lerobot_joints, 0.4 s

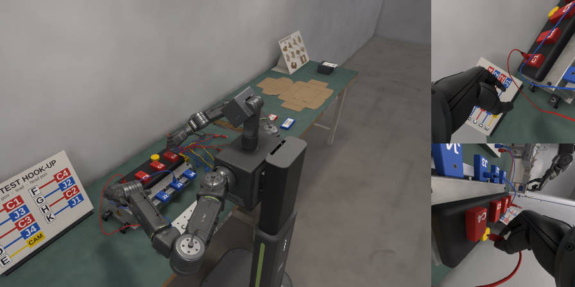R joints 92 43 -89 124 60 -37 -29, 491 14 214, 78 21 -59, -28 96 -2, 3, tips 14 29 105, 13 51 106, 6 38 53, -8 36 47, -18 35 42. L joints 87 117 -74 132 90 -47 -1, 379 429 236, 30 12 -95, -92 29 -26, 15, tips 12 -20 105, 13 -59 105, 5 -36 62, -8 -34 55, -18 -33 50. Torso joints 655. Base. Camera -448 920 1137, 48 -66 -58, -81 -59 1
{"right_j1.pos": 92.3, "right_j2.pos": 43.1, "right_j3.pos": -89.0, "right_j4.pos": 124.2, "right_j5.pos": 59.7, "right_j6.pos": -37.0, "right_j7.pos": -28.6, "right_grip.pos": 3, "right_thumb_x.pos": 14.1, "right_thumb_y.pos": 29.2, "right_thumb_z.pos": 104.6, "right_index_x.pos": 13.3, "right_index_y.pos": 50.8, "right_index_z.pos": 105.6, "right_middle_x.pos": 5.6, "right_middle_y.pos": 37.9, "right_middle_z.pos": 52.7, "right_ring_x.pos": -8.2, "right_ring_y.pos": 35.6, "right_ring_z.pos": 46.8, "right_little_x.pos": -18.5, "right_little_y.pos": 35.4, "right_little_z.pos": 42.3, "left_j1.pos": 87.2, "left_j2.pos": 117.4, "left_j3.pos": -73.6, "left_j4.pos": 131.6, "left_j5.pos": 89.9, "left_j6.pos": -47.2, "left_j7.pos": -1.4, "left_grip.pos": 18, "left_thumb_x.pos": 12.1, "left_thumb_y.pos": -20.3, "left_thumb_z.pos": 104.5, "left_index_x.pos": 12.7, "left_index_y.pos": -58.6, "left_index_z.pos": 105.4, "left_middle_x.pos": 5.1, "left_middle_y.pos": -36.2, "left_middle_z.pos": 61.9, "left_ring_x.pos": -8.2, "left_ring_y.pos": -34.1, "left_ring_z.pos": 55.4, "left_little_x.pos": -17.8, "left_little_y.pos": -32.9, "left_little_z.pos": 50.3, "t1.pos": 654.8, "forward.pos": 0.0, "left.pos": 0.0, "turn_left.pos": 0.0}

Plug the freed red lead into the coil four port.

{"right_j1.pos": 91.6, "right_j2.pos": 43.0, "right_j3.pos": -89.0, "right_j4.pos": 124.6, "right_j5.pos": 58.3, "right_j6.pos": -37.3, "right_j7.pos": -27.7, "right_grip.pos": 0, "right_thumb_x.pos": 14.2, "right_thumb_y.pos": 40.6, "right_thumb_z.pos": 100.7, "right_index_x.pos": 15.1, "right_index_y.pos": 39.9, "right_index_z.pos": 102.4, "right_middle_x.pos": 5.5, "right_middle_y.pos": 37.4, "right_middle_z.pos": 53.4, "right_ring_x.pos": -8.2, "right_ring_y.pos": 35.5, "right_ring_z.pos": 46.9, "right_little_x.pos": -18.1, "right_little_y.pos": 35.0, "right_little_z.pos": 42.6, "left_j1.pos": 87.2, "left_j2.pos": 117.4, "left_j3.pos": -73.6, "left_j4.pos": 131.6, "left_j5.pos": 89.9, "left_j6.pos": -47.2, "left_j7.pos": -1.4, "left_grip.pos": 18, "left_thumb_x.pos": 12.3, "left_thumb_y.pos": -20.5, "left_thumb_z.pos": 104.5, "left_index_x.pos": 12.6, "left_index_y.pos": -58.6, "left_index_z.pos": 105.4, "left_middle_x.pos": 5.1, "left_middle_y.pos": -36.4, "left_middle_z.pos": 62.1, "left_ring_x.pos": -8.2, "left_ring_y.pos": -34.2, "left_ring_z.pos": 55.4, "left_little_x.pos": -18.0, "left_little_y.pos": -33.3, "left_little_z.pos": 49.8, "t1.pos": 654.8, "forward.pos": -0.1, "left.pos": 0.1, "turn_left.pos": 0.0}
